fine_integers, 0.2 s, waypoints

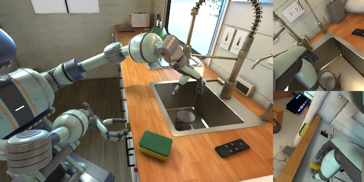R 489 191 842, 78 63 1, 62 -77 -12, 33, tips 15 22 124, 21 70 125, 4 71 125, -12 71 122. L 708 353 989, 0 0 -100, -85 -53 0, 96, tips 15 13 123, 21 -106 124, 4 -106 126, -13 -107 122. Camera 731 -194 1336, -36 75 -56, 90 44 1
48942,19092,84221,-18133,-5180,-17615,3302,1537,2243,12429,2089,7030,12545,415,7059,12530,-1235,7128,12172,70843,35320,98881,27444,-15265,29,9600,1463,1260,12285,2123,-10588,12386,387,-10639,12558,-1286,-10658,12174

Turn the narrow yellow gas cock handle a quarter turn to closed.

49651,19529,84338,-18176,-5164,-17515,2542,1532,2564,12428,2089,6530,12545,415,6559,12530,-1235,6628,12172,70745,35333,98813,27433,-15268,36,9600,1469,1258,12286,2096,-10551,12446,395,-10592,12550,-1282,-10676,12169
